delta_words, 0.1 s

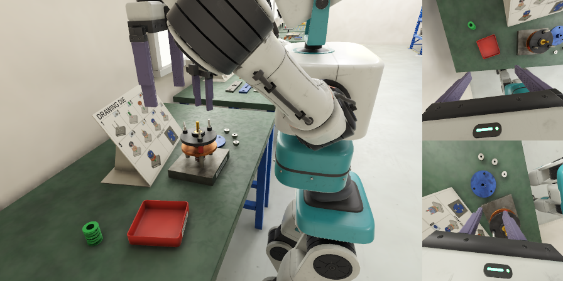R -44 340 935, 0 100 0, 64 0 -77, 60. L -103 158 539, 0 100 0, 29 0 96, 128. Base. Camera 1394, -2 47 88, 100 5 0

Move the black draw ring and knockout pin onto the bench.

R left 12 up 1 near 53 tipaway 0 L right 0 tipaway 0 B500500500
